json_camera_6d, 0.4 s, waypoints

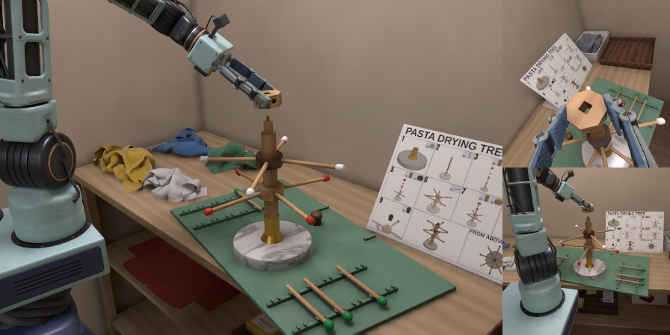R 30 -165 1150, 79 62 2, -28 38 -88, 58. Base. Camera 700, -5 -92 -38
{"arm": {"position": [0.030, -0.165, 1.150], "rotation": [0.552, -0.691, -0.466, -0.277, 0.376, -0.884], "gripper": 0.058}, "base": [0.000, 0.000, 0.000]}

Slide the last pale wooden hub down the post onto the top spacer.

{"arm": {"position": [0.031, -0.152, 1.154], "rotation": [0.583, -0.664, -0.468, -0.278, 0.379, -0.883], "gripper": 0.049}, "base": [0.000, 0.000, 0.000]}
